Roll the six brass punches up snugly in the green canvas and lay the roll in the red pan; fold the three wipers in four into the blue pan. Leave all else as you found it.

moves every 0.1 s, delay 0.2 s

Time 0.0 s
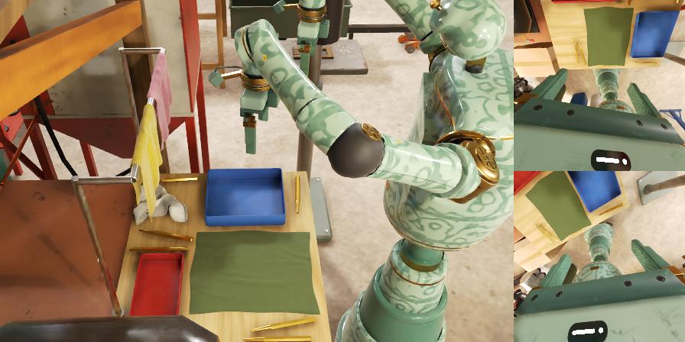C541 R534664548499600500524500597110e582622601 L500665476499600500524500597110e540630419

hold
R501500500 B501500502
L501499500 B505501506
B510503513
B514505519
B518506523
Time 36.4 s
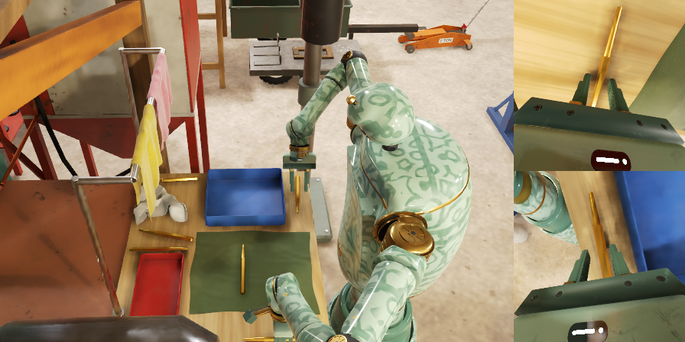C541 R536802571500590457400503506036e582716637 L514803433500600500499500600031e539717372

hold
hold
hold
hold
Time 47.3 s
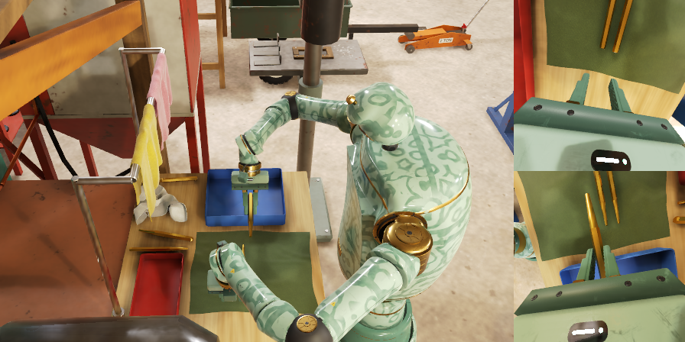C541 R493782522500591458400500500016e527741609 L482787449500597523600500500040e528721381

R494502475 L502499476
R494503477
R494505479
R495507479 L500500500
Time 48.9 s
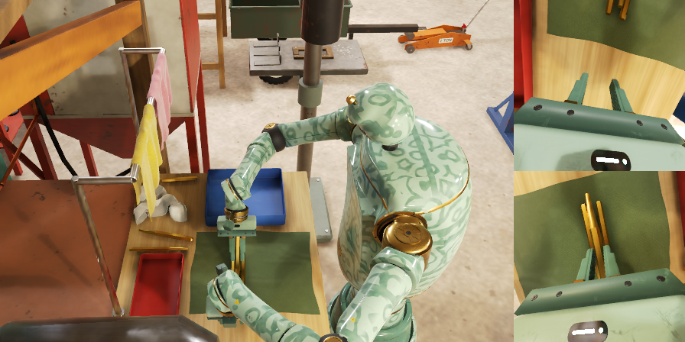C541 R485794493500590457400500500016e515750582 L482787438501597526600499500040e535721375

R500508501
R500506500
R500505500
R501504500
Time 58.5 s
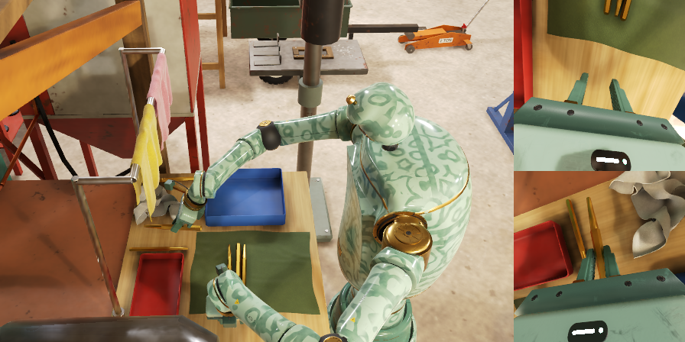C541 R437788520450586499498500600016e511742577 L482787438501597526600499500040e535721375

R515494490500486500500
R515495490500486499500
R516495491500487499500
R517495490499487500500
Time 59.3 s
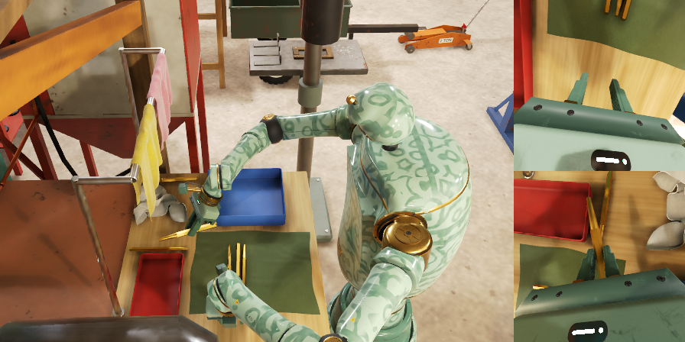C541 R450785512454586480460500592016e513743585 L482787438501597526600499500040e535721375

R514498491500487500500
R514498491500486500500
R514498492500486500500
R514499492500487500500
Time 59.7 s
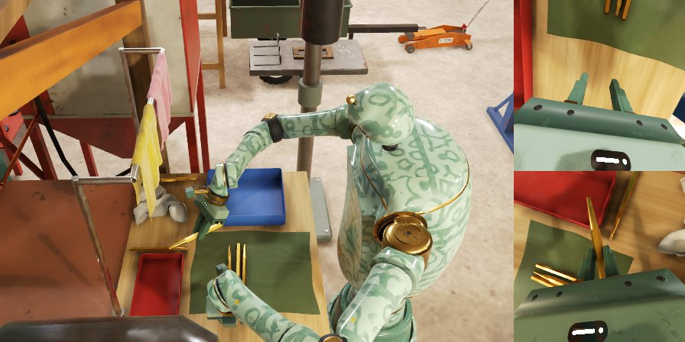C541 R457784507460586470440500580016e514743587 L482787438501597526600499500040e535721375

R513500492499487500500
R514501492499486500500
R514501493500486500500
R513501493500487500500
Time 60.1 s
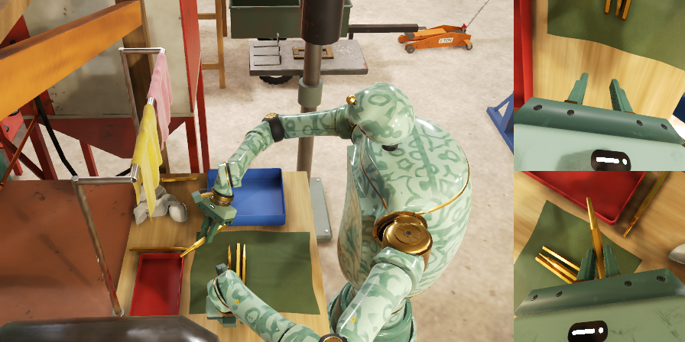C541 R463785503467586461424500565016e515745588 L482787438501597526600499500040e535721375

R513501492500487500500
R513502492500486500500
R514502492500486500500
R514502493500486500500
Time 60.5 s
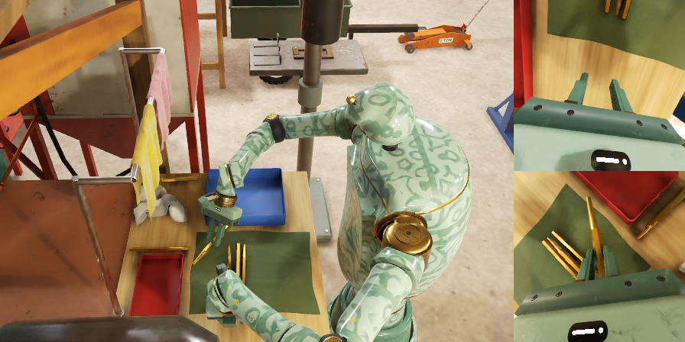C541 R468786500476586456412500548016e516746588 L482787438501597526600499500040e535721375

R513503493500487500500
R513504493500487499500
R513504493500486499500
R512505494500486500500
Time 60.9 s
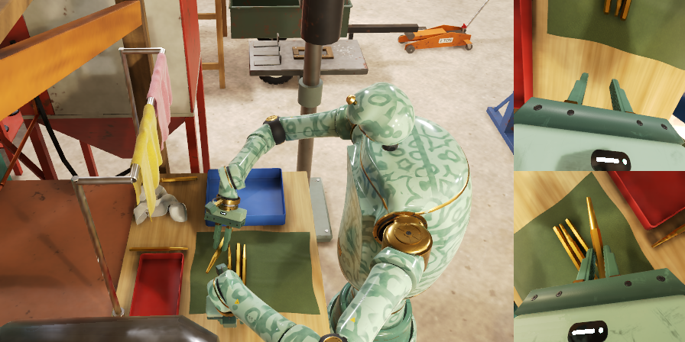C541 R474788496486587452404500528016e516747587 L482787438501597526600499500040e535721375

R513505494500487500500
R513505493500487500500
R511505494500487500500
R507504497499492500500
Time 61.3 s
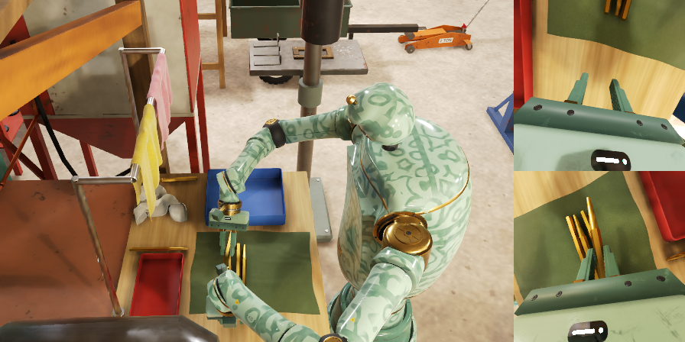C541 R479790493495587450401501510016e516749584 L482787438501597526600499500040e535721375

R503500499
hold
hold
R500505500
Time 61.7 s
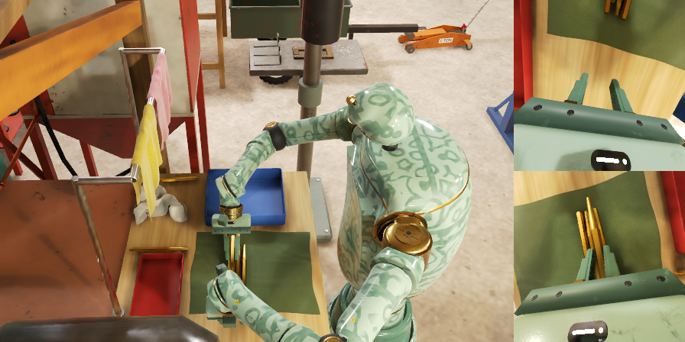C541 R481792492500586449400501500016e516750584 L482787438501597526600499500040e535721375

R500510501
R500510501
R500508501
R501505500
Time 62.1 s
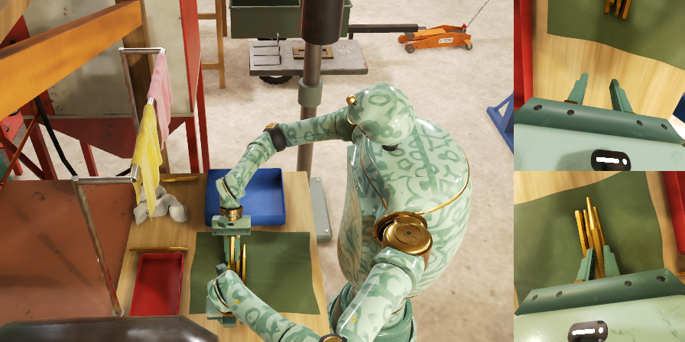C541 R481795492500586449400501500016e517752583 L482787438501597526600499500040e535721375

R501503500
R501502500
R500502501
hold
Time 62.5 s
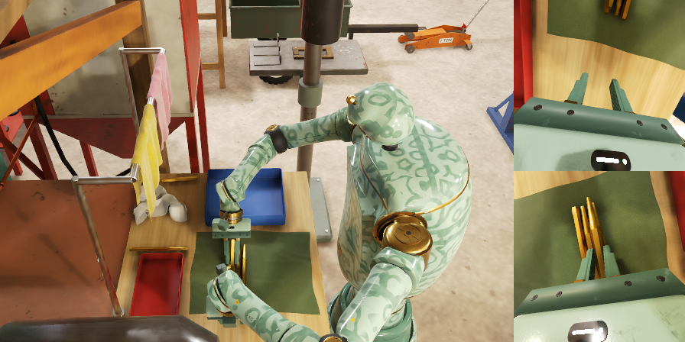C541 R481797492500586449400501500016e517753583 L482787438501597526600499500040e535721375

R501499500501500500509
hold
R500499500500500500510
R500499500499500500507
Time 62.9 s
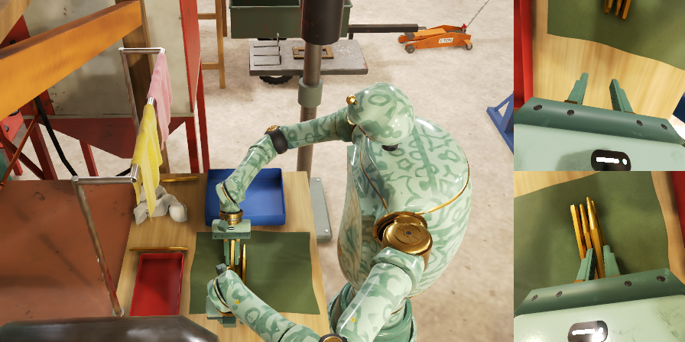C541 R481798492500587450400501500017e517753583 L482787438501597526600499500040e535721375

hold
hold
hold
hold
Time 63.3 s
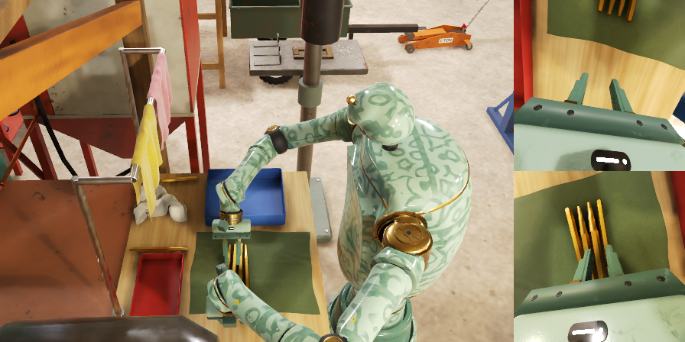C541 R481798492500586449400501500024e517753583 L482787438501597526600499500040e535721375

hold
hold
R500501501
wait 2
R500490501501502500500
R499481502501504500503
R497480502500504501500
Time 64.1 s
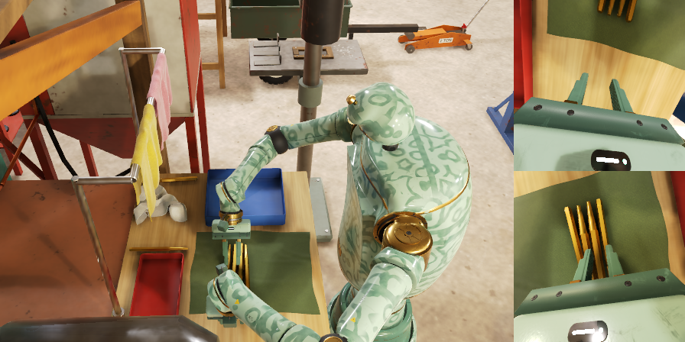C541 R481798493500586450400501501024e517752583 L482787438501597526600499500040e535721375

R496485502499505500500
R494489503499509500500
R492493504499514501500
R490494504499516501500
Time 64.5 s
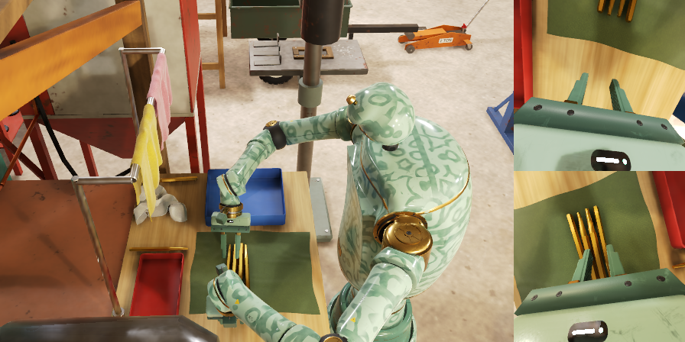C541 R479790494496586450400500509027e516749585 L482787438501597526600499500040e535721375

R488495505499517500500
R485496506500516500500
R483496507500516501500
R481495507499517501500
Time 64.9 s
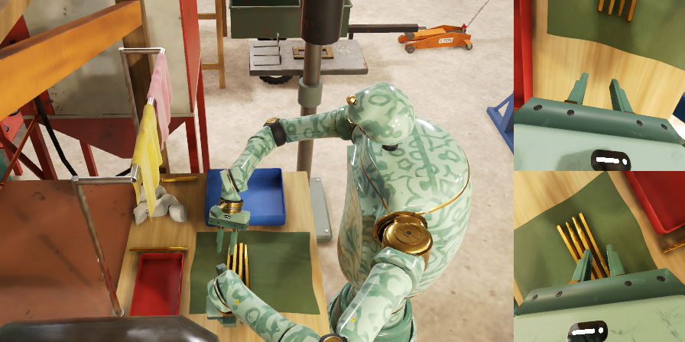C541 R473788496482586452407500536027e516747587 L482787438501597526600499500040e535721375

R481496507499517501500
R480497507499516501500
R479498508499516501500
R479498508499517501500
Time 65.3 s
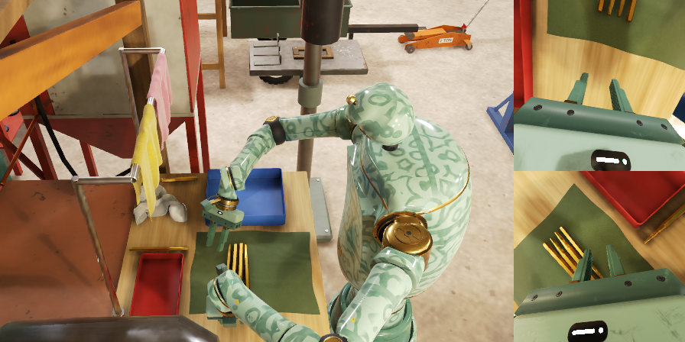C541 R464786499469585457419500558027e516747587 L482787438501597526600499500040e535721375

R479498507499516501500
R480498506500516500500
R480499506500516500500
R481500506500515501500
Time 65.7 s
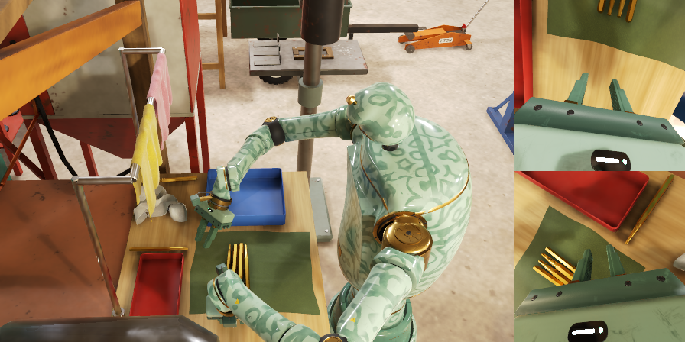C541 R456786502460584464433500575027e514746584 L482787438501597526600499500040e535721375

R482500506500514502500
R481501506500513502500
R481503505500513501503
R481504505500513501500
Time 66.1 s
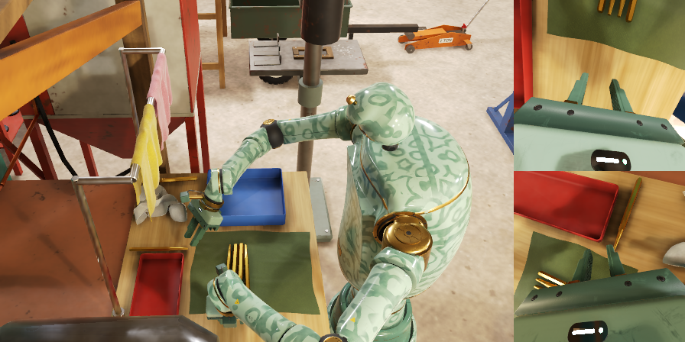C541 R446786505451583475454500589027e513746580 L482787438501597526600500500040e535721375

R481505505500513501500e496498487
R480506505500513501500e496497486
R480507505500513501500
R480508505500513501500
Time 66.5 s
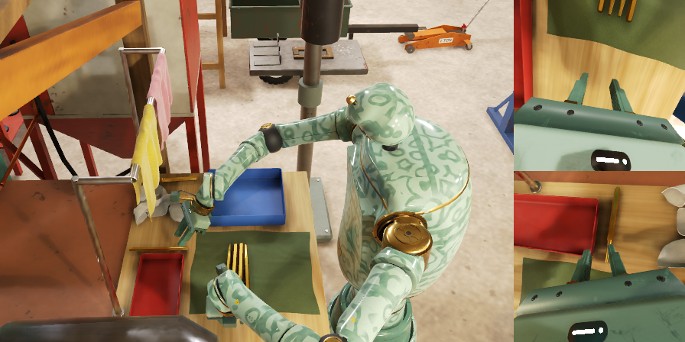C541 R437789508446583485473500596030e511745574 L482787438501597526600499500040e535721375

R480508504500513502500
R480508504499513502500
R481509504500512501500
R488505502500508501500
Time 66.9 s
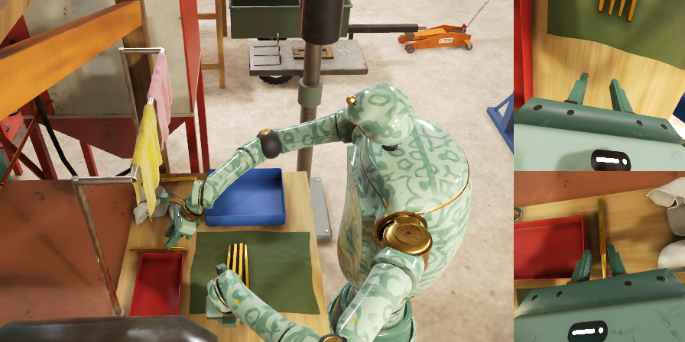C541 R429792509443582495491500600030e510745564 L482787438501597526600500500040e535721375

hold
hold
hold
R495506500
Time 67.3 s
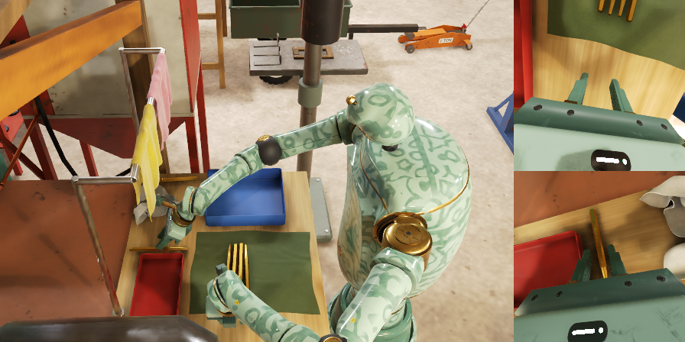C541 R425794510442582500501500600030e509745560 L482787438501597526600499500040e535721375

R490512500500500500497
R491512500
R493509500
R495506500
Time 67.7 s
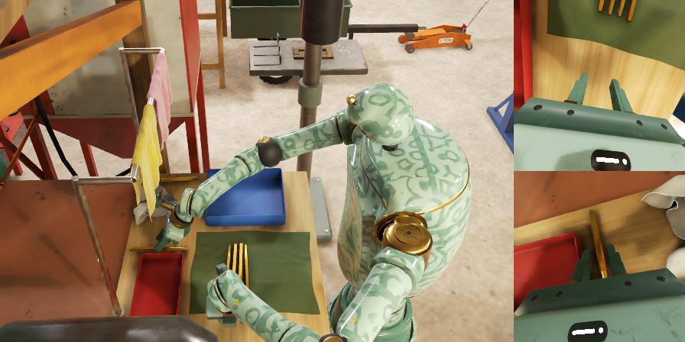C541 R422798510443582500501500600027e510745555 L482787438501597526600499500040e535721375

R497504499
R498502500
R499501500
hold
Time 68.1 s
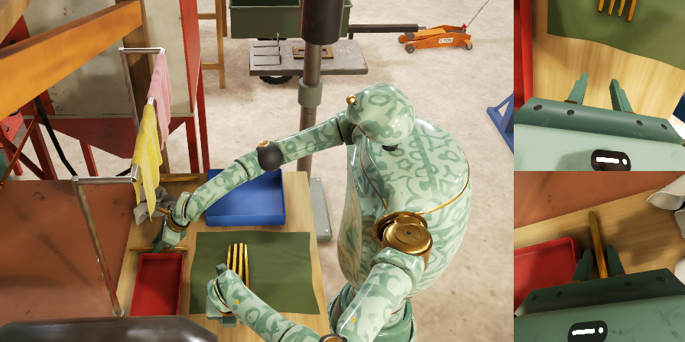C541 R420800510442582500501500600027e510745552 L482787438501597526600499500040e535721375

R500500500
hold
hold
R501499500500500500492
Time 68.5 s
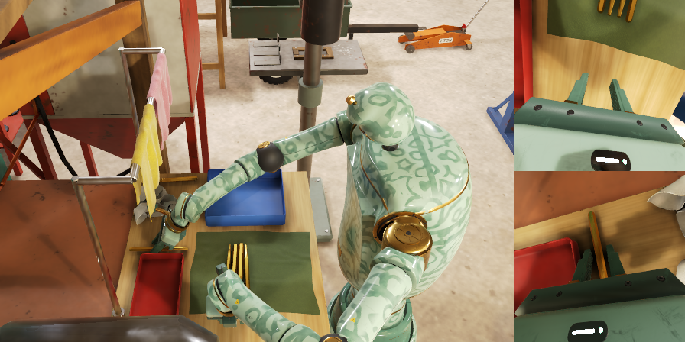C541 R419801510442582500501500600027e510745552 L482787438501597526600499500040e535721375

hold
hold
R500499500500500500491
hold
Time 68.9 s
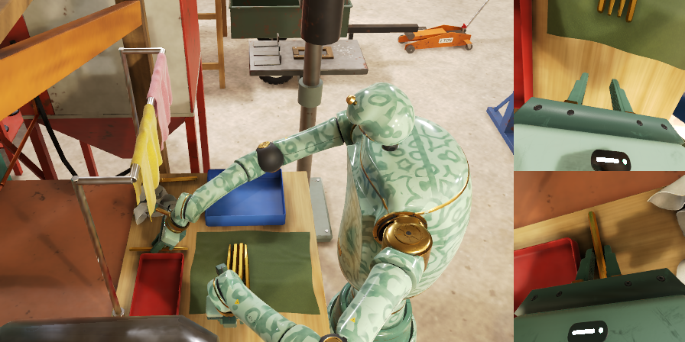C541 R419801510442582500501500600019e510745552 L482787438501597526600499500040e535721375

hold
R501499500500500500493
R501499500500500500493
R500499501500500500493
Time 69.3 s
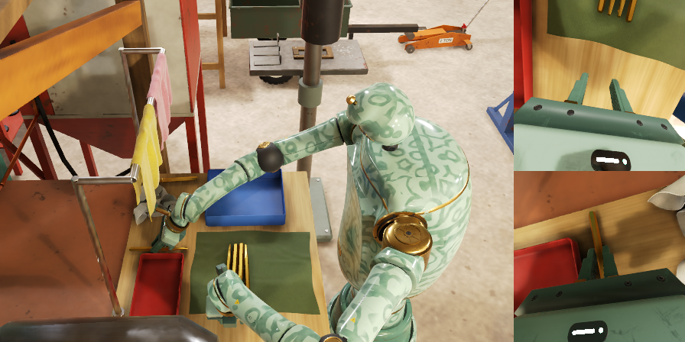C541 R419801510442582500501500600013e510745552 L482787438501597526600499500040e535721375

hold
R501499500
hold
hold
R501492501
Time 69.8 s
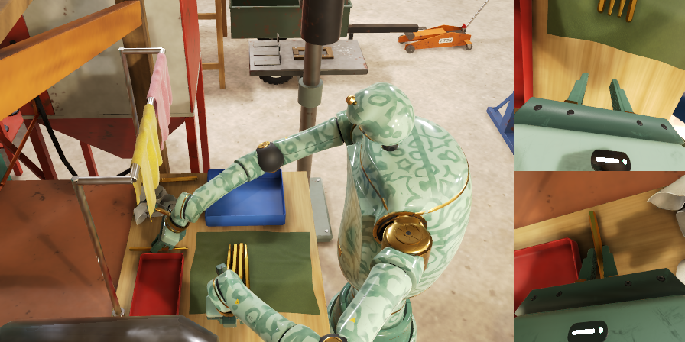C541 R419801510443582500501500600013e510745552 L482787438501597526600499500040e535721375

R502486501
R503483501
R504484501
R505486501
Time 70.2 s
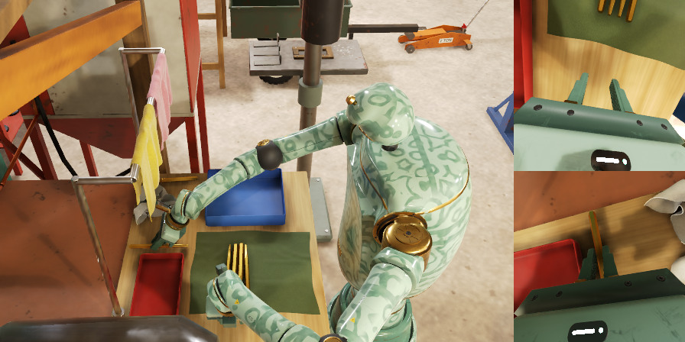C541 R420795511442582500500500600013e509744555 L482787438501597526600499500040e535721375

R506488501500499500500
R507490500500496500500
R508492499500494500500
R511492498500492500500e500498517
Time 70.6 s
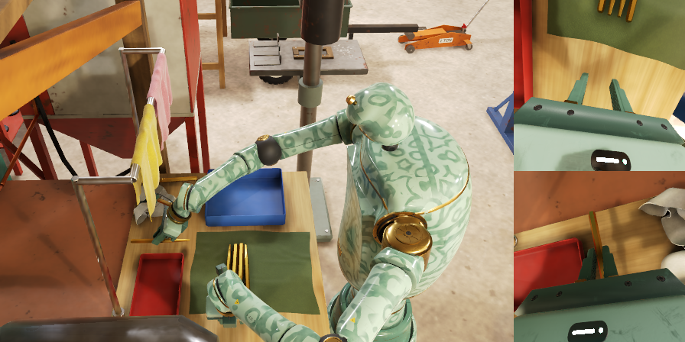C541 R422791511442582499498500600013e509744559 L482787438501597526600499500040e535721375

R513492499500492500500
R515492499500492500500
R516493498500492500500
R517494497500492500500
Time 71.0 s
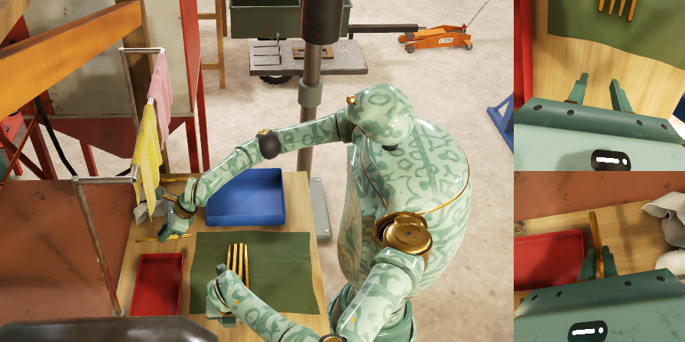C541 R428788510443582492486500599013e509743567 L482787438501597526600499500040e535721375

R518494498500492500500
R519494498499492499500
R520495497499492499500
R519496497500492500500
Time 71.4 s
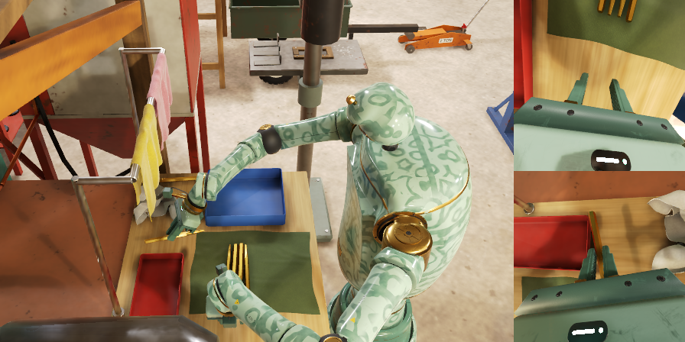C541 R436785509445582484474500596013e511745575 L482787438501597526600499500040e535721375

R519496498500492500500
R519497498500492500500
R518498497500491500500
R517499496500489500500
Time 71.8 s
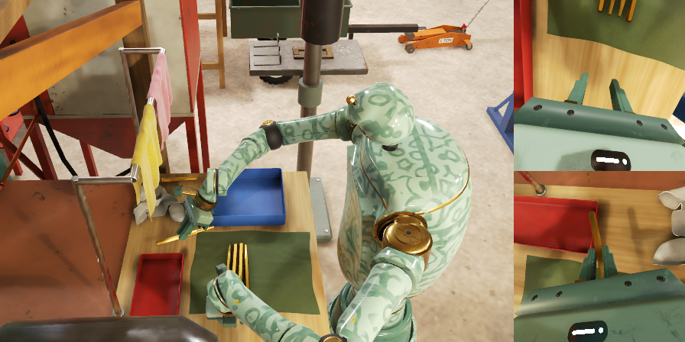C541 R444784508447582478462500592013e513745581 L482787438501597526600499500040e535721375

R517499495500487500500
R517499495500486500500
R517499494500485499500
R517500494500485500500
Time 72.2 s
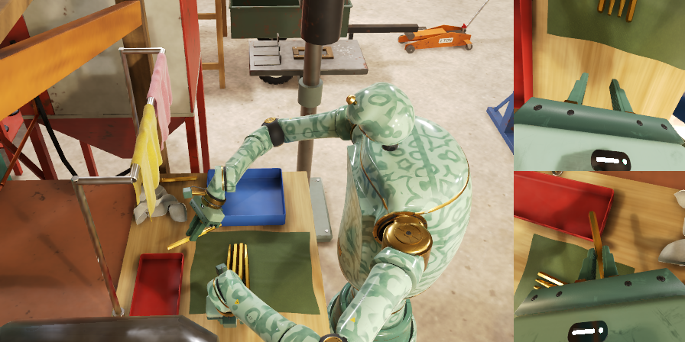C541 R451784506452582468445500583013e515746585 L482787438501597526600499500040e535721375

R517500493499485500500
R518500492499485500500
R517500492500486500500
R517501491500486500500
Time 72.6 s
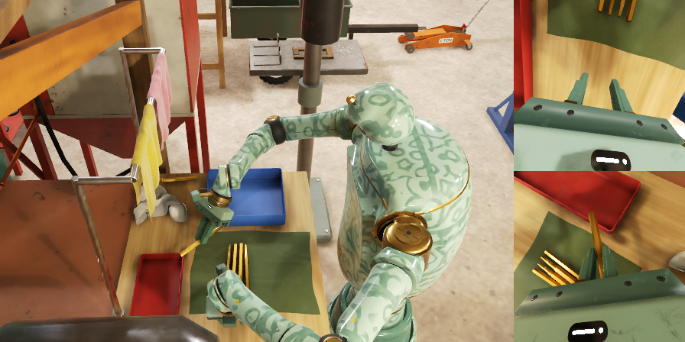C541 R459784502461582458427500568013e517747588 L482787438501597526600499500040e535721375

R518501491500486500500
R518501491500485500500
R518502490500485499500
R518502490500486499500
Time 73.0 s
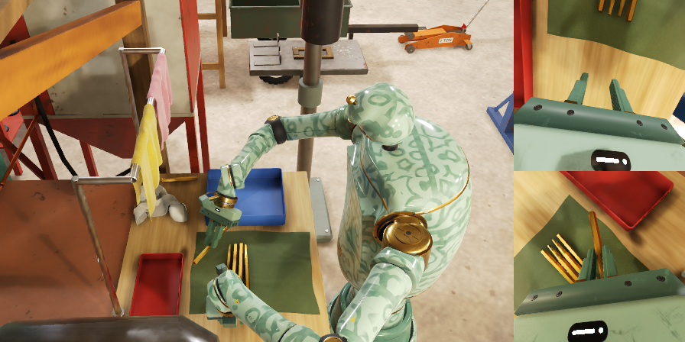C541 R466785498471582450414500550013e517748589 L482787438501597526600499500040e535721375

R518502489500486500500
R518503489500485500500
R518504489500485500500
R518504488499485500500
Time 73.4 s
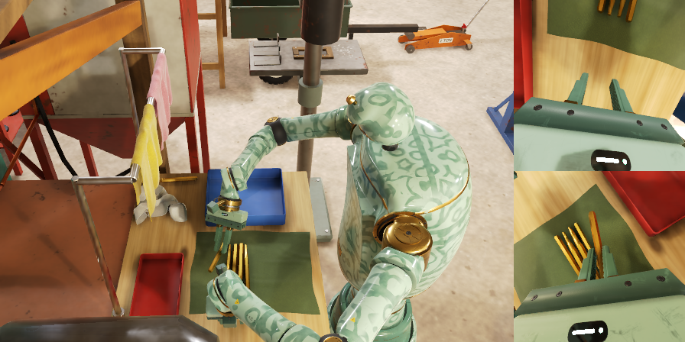C541 R474787493483582445405500530013e517749588 L482787438501597526600499500040e535721375

R518504488499486500500
R518505488500486500500
R517505489500486500500
R511503494500492500500
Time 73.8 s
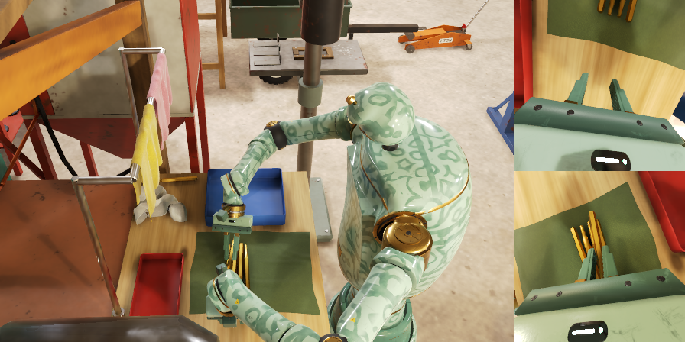C541 R483790487497582442400500505013e517750584 L482787438501597526600499500040e535721375

R504500498
hold
hold
R501504501
R501509501
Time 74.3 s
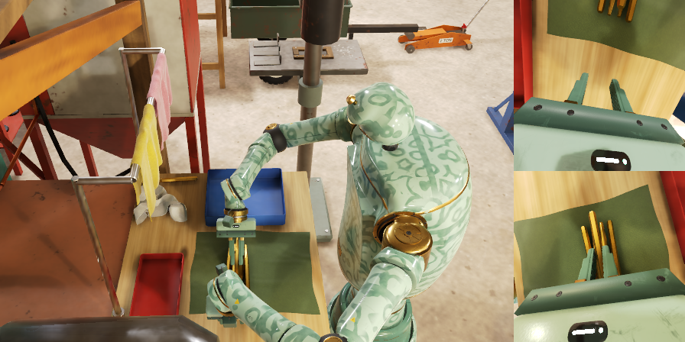C541 R484790486500582442400500500013e516751583 L482787438501597526600499500040e535721375

R501510501
R502508500
R502507500
R501506501
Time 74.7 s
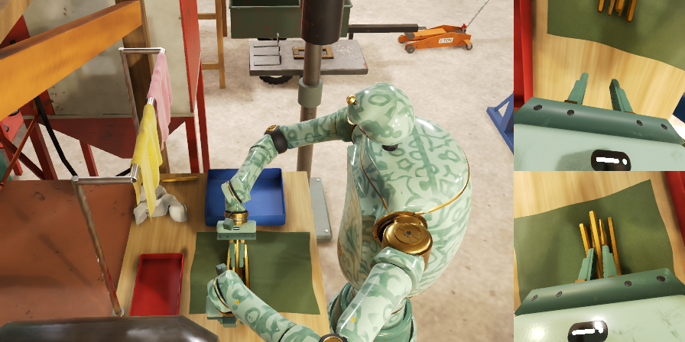C541 R485795486500582442400500501013e518753583 L482787438501597526600499500040e535721375

R500504501
R500503500
R501503500
R501502500
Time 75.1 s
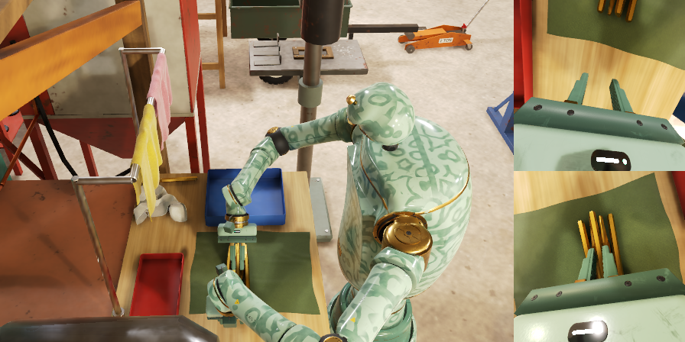C541 R485797486500582442400500501013e518755583 L482787438501597526600499500040e535721375

R501502501
hold
R500501500
R500501499500499500510
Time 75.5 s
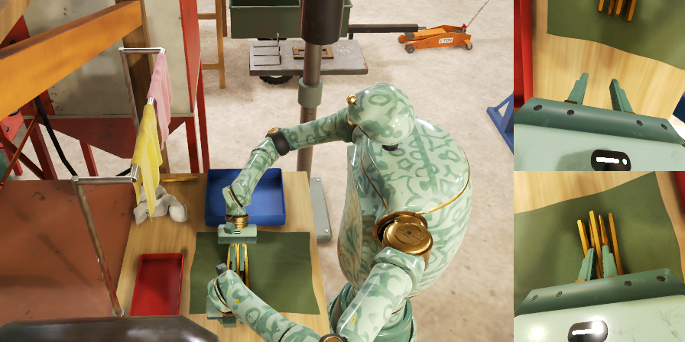C541 R485798486500582442400500501013e519755583 L482787438501597526600499500040e535721375

hold
hold
hold
hold
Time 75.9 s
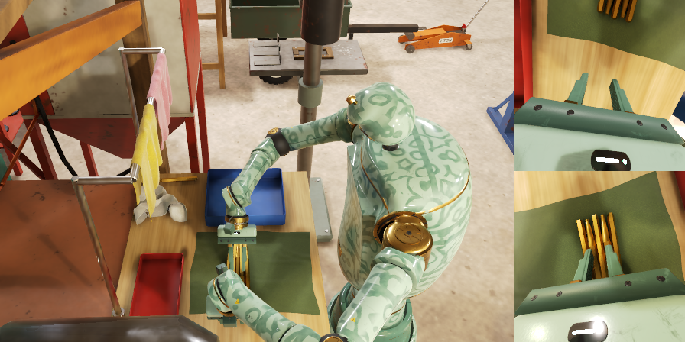C541 R485798486500582442400500500023e518755582 L482787438501597526600499500040e535721375

hold
R501491502501501500500
R501481504501502500500
R500478505501503500500
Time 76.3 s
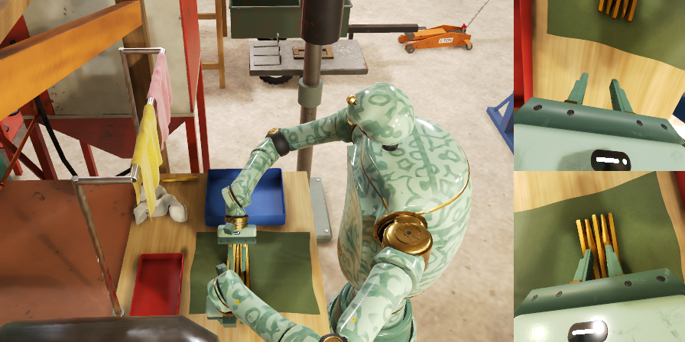C541 R485798486500582442400500500023e518754583 L482787438501597526600499500040e535721375

R500482507501503499503
R498485510501506499500
R496488512501510500500
R495489516502512500500
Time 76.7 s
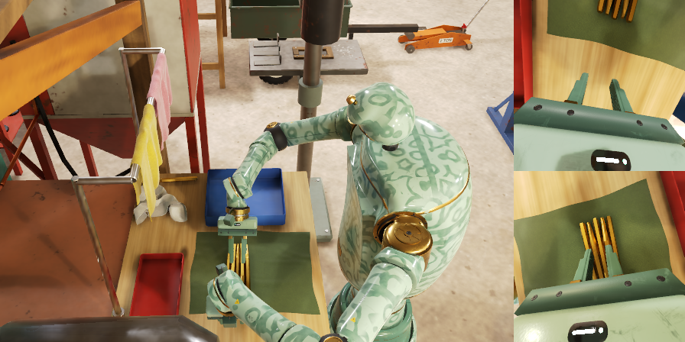C541 R485789489498583444400501505023e517749586 L482787438501597526600499500040e535721375

R494490520502512499500
R493491524501512499500
R491492526501512500500
R490492529501512500500
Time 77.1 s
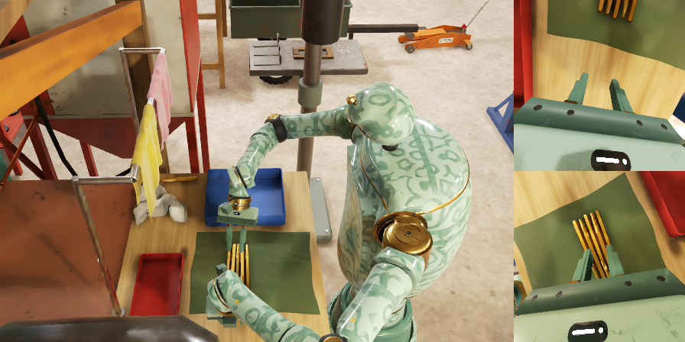C541 R482784497488584447403501523026e519746594 L482787438501597526600499500040e535721375

R490493530502512499500
R489494531502512499500
R488495532501512500503
R488496533501512500500
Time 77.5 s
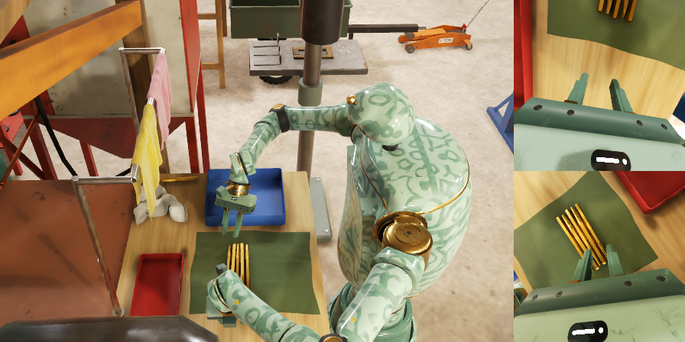C541 R477781512478585452410501543026e522742602 L482787438501597526600499500040e535721375

R489496532502512499500
R489497531502512499500
R488499530501512500500
R489500529501512500500
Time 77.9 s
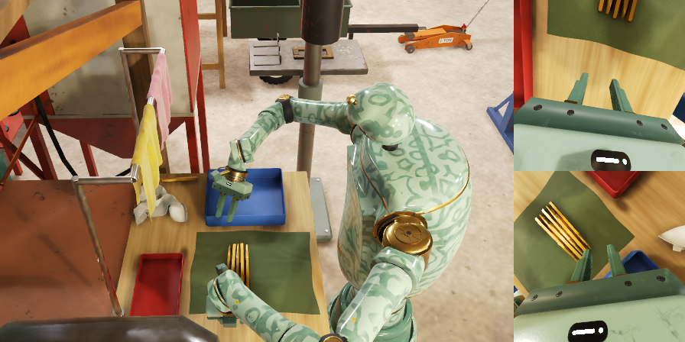C541 R473779524471586458418501557029e527739610 L482787438501597526600499500040e535721375

R490500529501513498500
R489500530501513498500
R489500530502513499503
R488500531502513499500
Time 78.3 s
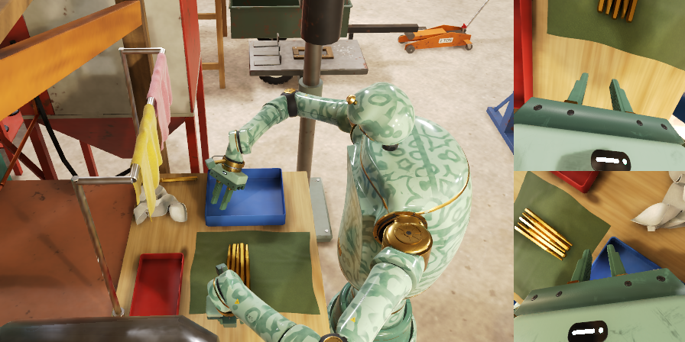C541 R468779538465587465431501572029e532737615 L482787438501597526600499500040e535721375

R488500532501512498500
R488500531501512498500
R487499531501513499500
R487499531501513499500
